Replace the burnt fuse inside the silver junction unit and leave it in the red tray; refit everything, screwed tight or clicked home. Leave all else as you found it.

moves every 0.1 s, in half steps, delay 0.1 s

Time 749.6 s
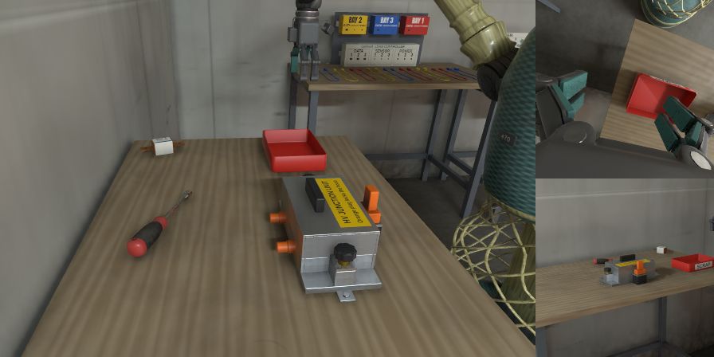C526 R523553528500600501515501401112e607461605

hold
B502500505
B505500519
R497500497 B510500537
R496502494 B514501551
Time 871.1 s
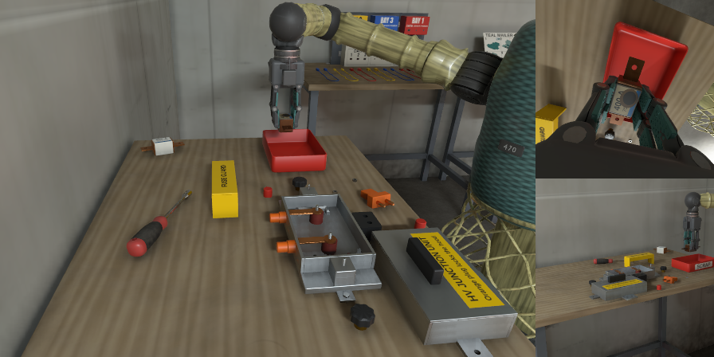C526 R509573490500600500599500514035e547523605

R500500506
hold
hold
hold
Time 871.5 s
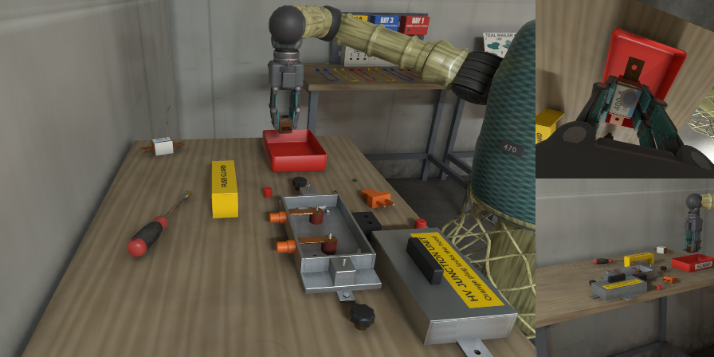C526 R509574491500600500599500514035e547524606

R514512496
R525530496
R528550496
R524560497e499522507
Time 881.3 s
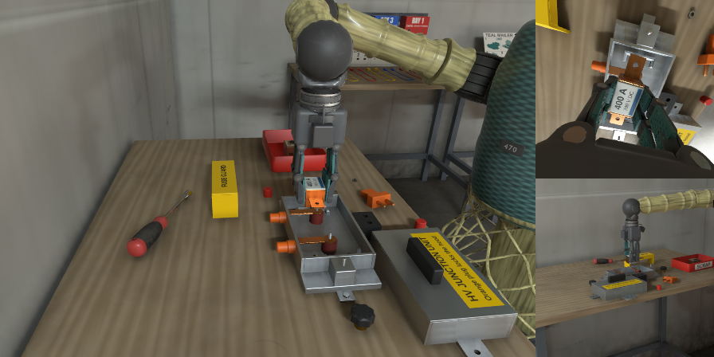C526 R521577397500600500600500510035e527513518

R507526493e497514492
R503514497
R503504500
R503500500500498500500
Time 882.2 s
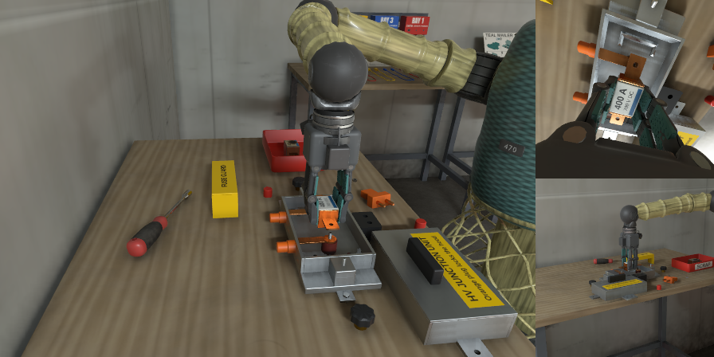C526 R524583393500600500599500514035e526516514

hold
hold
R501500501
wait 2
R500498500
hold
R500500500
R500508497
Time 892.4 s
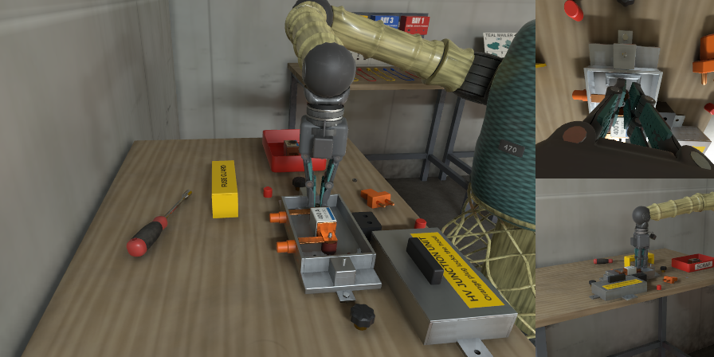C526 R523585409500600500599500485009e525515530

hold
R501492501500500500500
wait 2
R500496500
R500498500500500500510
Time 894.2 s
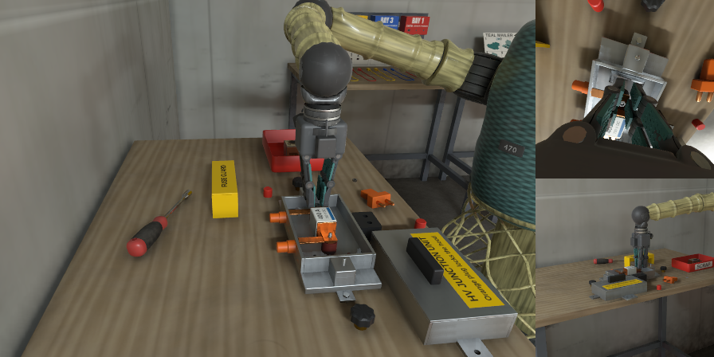C526 R522585409500600500599500514013e525516530

R502504518
R502506534
R496502526
R489496503
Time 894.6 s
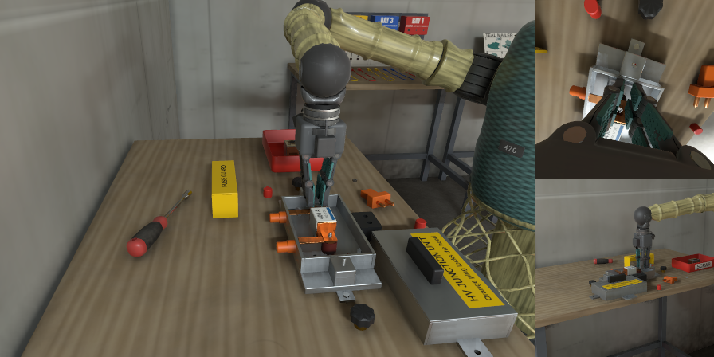C526 R522586413500600500599500514013e525517534

R496498469e497506470
R506502446e497506449
R512502457e499504459
R509504487
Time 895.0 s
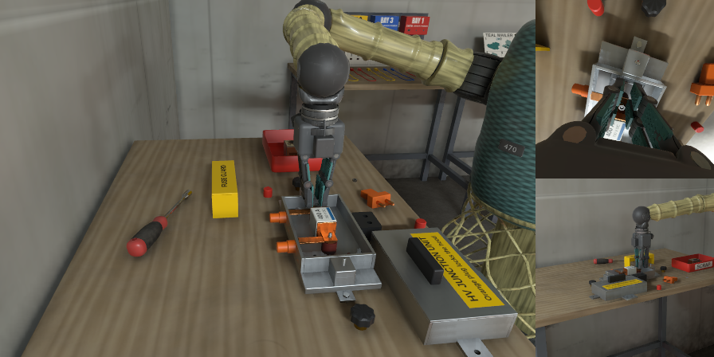C526 R522586409501600500599499514014e525517529

R506502529
R499500552499500501500
R491498540
R488494516
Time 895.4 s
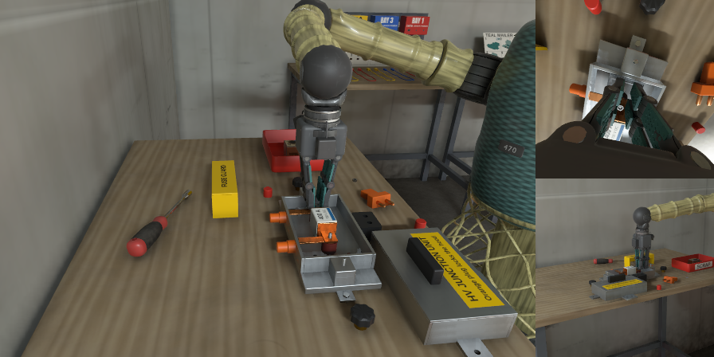C526 R522586411500600499599500514013e525517533

R492496488e499502477
R496496466e499502453
R507500466
R512500484
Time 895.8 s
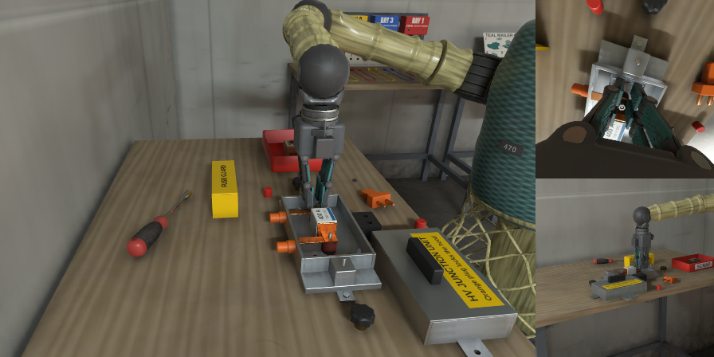C526 R522586409501600499599499514014e525518530

R506502524
R497500551e500502548
R492496539
R489494515
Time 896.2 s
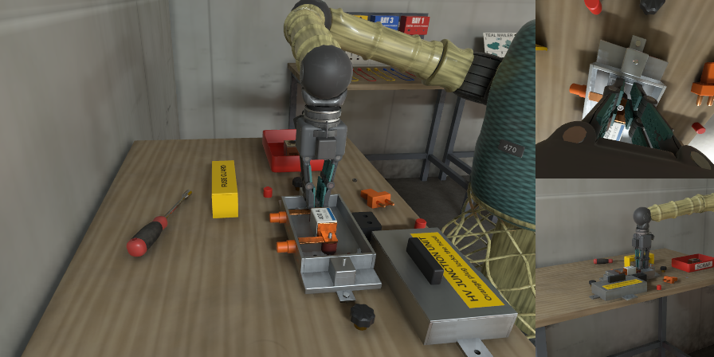C526 R522586411500600499599500514013e525517533

R491496489
R495498466
R508500464e501498460
R510502482e499502486
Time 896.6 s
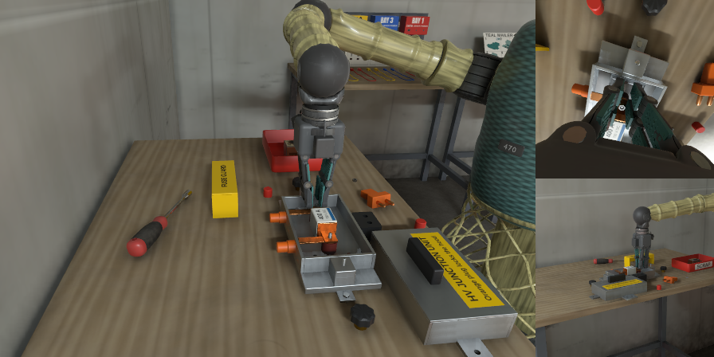C526 R522586409501600499599499514014e525517530

R506502527e500500524
R497500551e500500548
R492496539e500500535
R489496512e500500508
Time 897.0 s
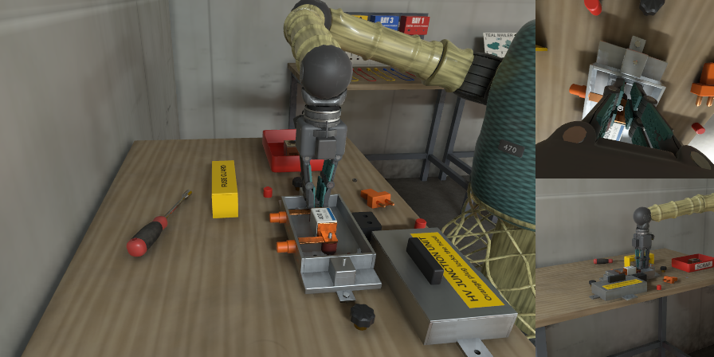C526 R522586412500600499599500514013e525517533

R496498472e500500473
R504502447e499504448
R512502457
R509502487
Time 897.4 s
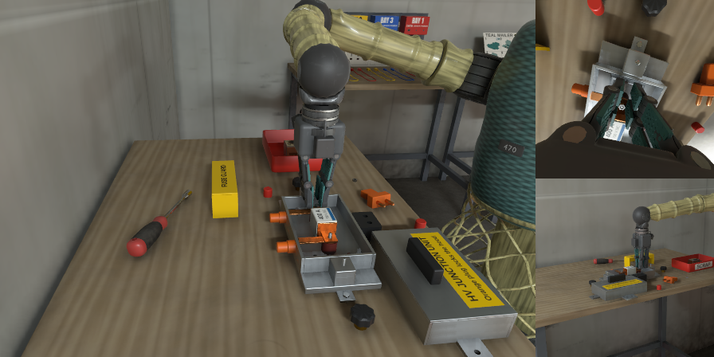C526 R522586409500600500599500514014e525517529

R504500531
R497500551
R492498539
R489494512e499504510
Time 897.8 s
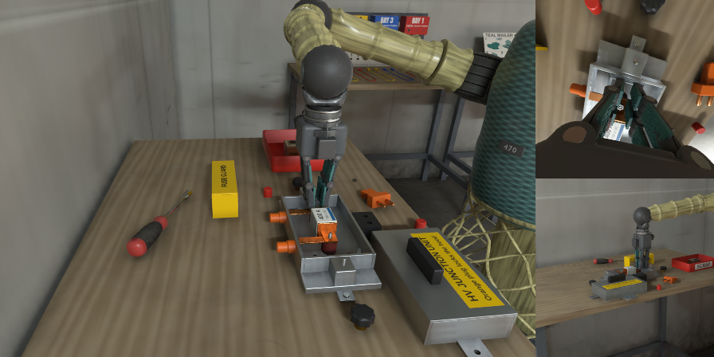C526 R522586412500600500599500514013e525517533

R496498472e499504472
R504502447e499504448
R512502457
R511502485
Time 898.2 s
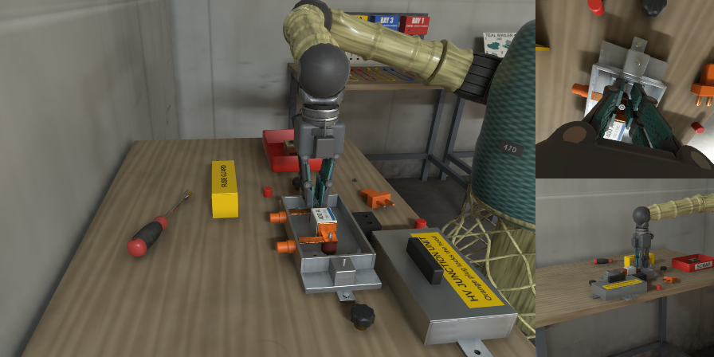C526 R522586409500600500599500514013e525517529

R504502528
R499500552
R492498541e499504543
R489496512e499504510
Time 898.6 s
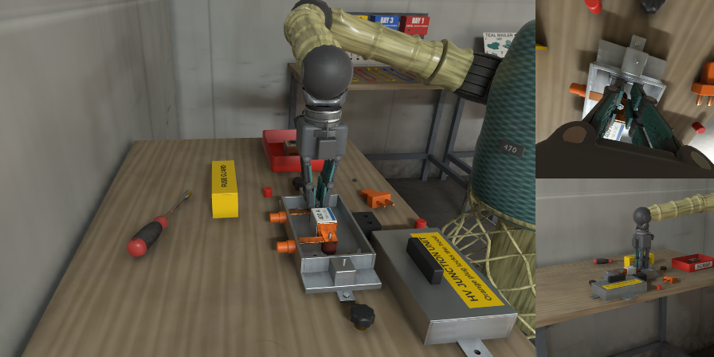C526 R522586412500600500599500514013e525516533

R494498471e499504472
R506500446e500500446
R512502457e501500460
R509502487
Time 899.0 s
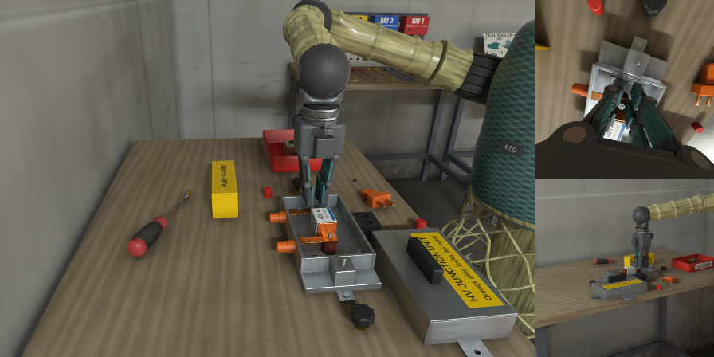C526 R522586409500600500599500514013e525517529

R504500531
R497502551
R492498541e499504540
R489494512
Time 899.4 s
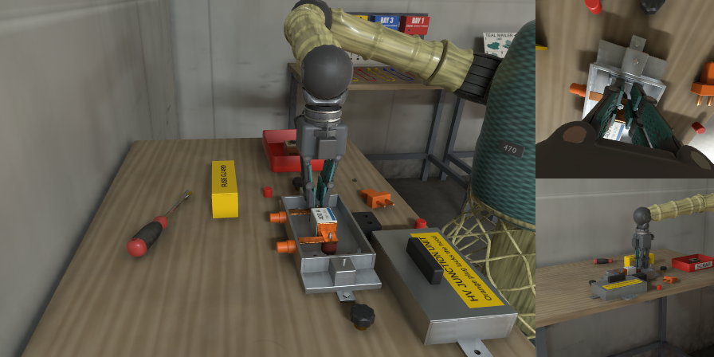C526 R522586412500600500599500514013e525517533

R494498471
R506502446
R512502457e499502459
R509502487
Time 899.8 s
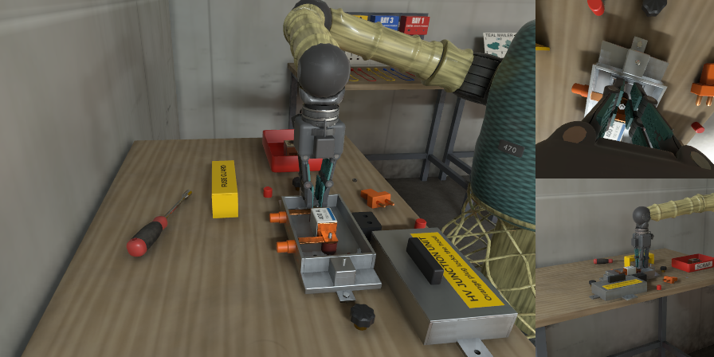C526 R522586409500600500599500514013e525517529

R504502531
R497500551
R492498539e499504540
R490496518e498508514
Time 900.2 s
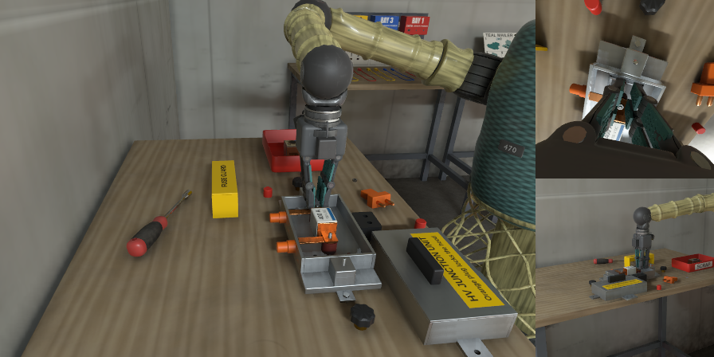C526 R522586412499600500599501514014e525516533

R490498502
hold
hold
R506500470
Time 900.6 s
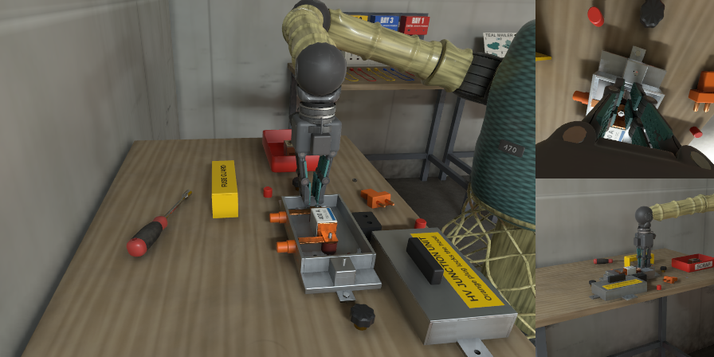C526 R520586414500600500599500514013e525517535

R508502446
R515502454
R512506484e499504489
R504502531e497508530
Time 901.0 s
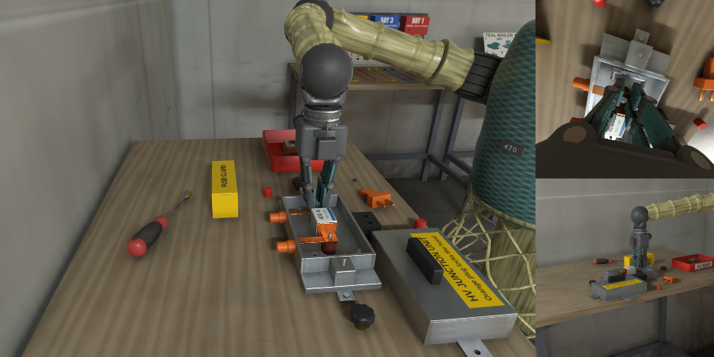C526 R522586407500600500599500514013e525516527

R497502554e499506552
R492498539
R489494509
R494498471
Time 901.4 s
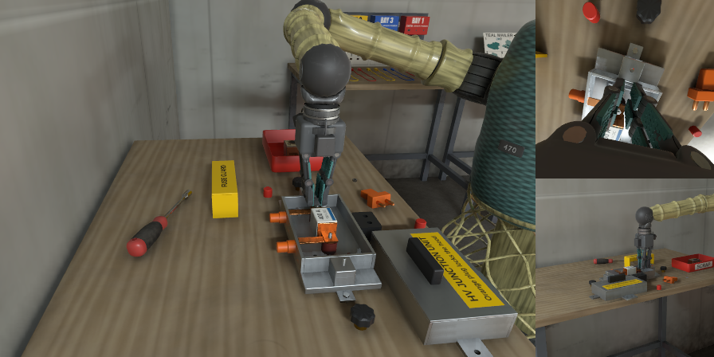C526 R522586414500600499599500514013e525517535

R504502447
R511502458e499502462
R514506488e498506490
R506504529e499504528
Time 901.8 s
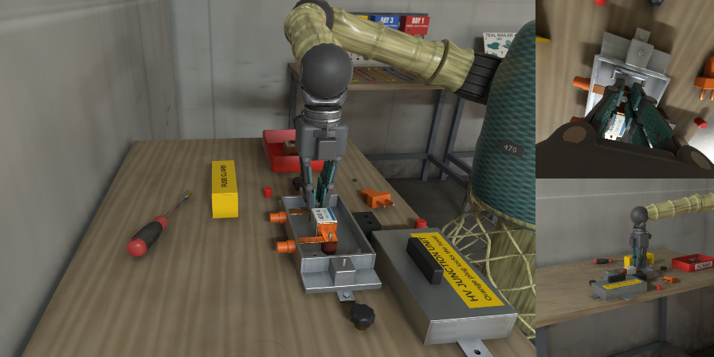C526 R522586406500600500599500514013e525517527

R499502552e500502551
R492498541e499502540
R489496515
R493498472
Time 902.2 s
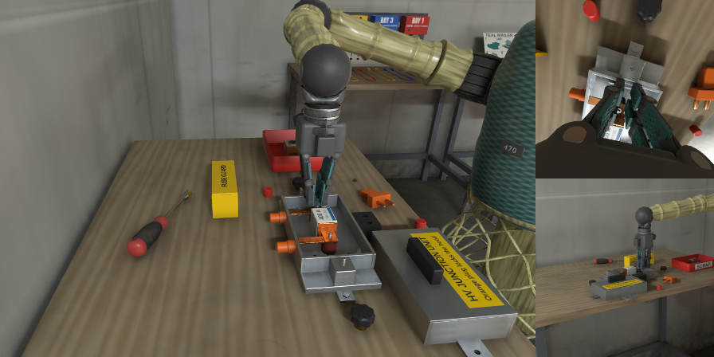C526 R522586414500600499599500514013e525517535

R504502447
R513502458e501500460
R515506486e499504489
R504502528e499504528
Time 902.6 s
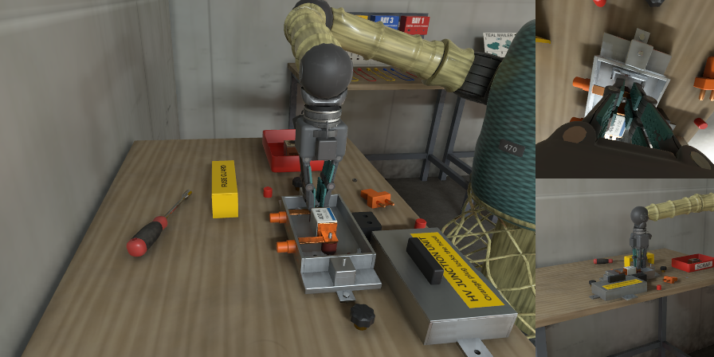C526 R522586407500600500599500514013e525517528

R497500554e500500551
R492498541e499502543
R489496515
R493498472
